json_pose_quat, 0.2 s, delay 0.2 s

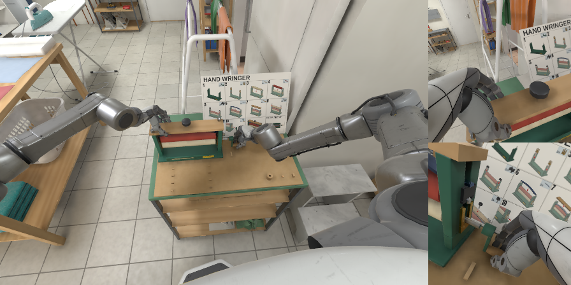R 625 -293 36, 8 25 -96, 98 -18 3, 11, tips 16 36 134, 26 65 135, 6 63 135, -11 47 60. L 686 7 186, -9 -41 -91, -98 21 0, 50, tips 13 -17 134, 25 -84 135, 7 -84 135, -11 -84 132. Base. Head -17 52. Camera 130 -24 754, 59 -18 -79, -29 -96 0
{"right": {"position": [0.625, -0.293, 0.036], "rotation": [0.072, -0.760, -0.636, -0.113], "gripper": 0.011, "thumb": [0.016, 0.036, 0.134], "index": [0.026, 0.065, 0.135], "middle": [0.006, 0.063, 0.135], "ring": [-0.011, 0.047, 0.060]}, "left": {"position": [0.686, 0.007, 0.186], "rotation": [0.168, 0.615, -0.758, 0.136], "gripper": 0.050, "thumb": [0.013, -0.017, 0.134], "index": [0.025, -0.084, 0.135], "middle": [0.007, -0.084, 0.135], "ring": [-0.011, -0.084, 0.132]}, "base": [0.000, 0.000, 0.000], "head": [-0.299, 0.902]}

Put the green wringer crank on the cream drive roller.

{"right": {"position": [0.626, -0.283, 0.035], "rotation": [0.070, -0.758, -0.637, -0.120], "gripper": 0.000, "thumb": [0.016, 0.060, 0.125], "index": [0.023, 0.052, 0.131], "middle": [0.006, 0.050, 0.130], "ring": [-0.011, 0.046, 0.061]}, "left": {"position": [0.686, 0.006, 0.186], "gripper": 0.036, "thumb": [0.013, -0.043, 0.129], "index": [0.024, -0.068, 0.132], "middle": [0.006, -0.076, 0.133], "ring": [-0.011, -0.081, 0.130]}}
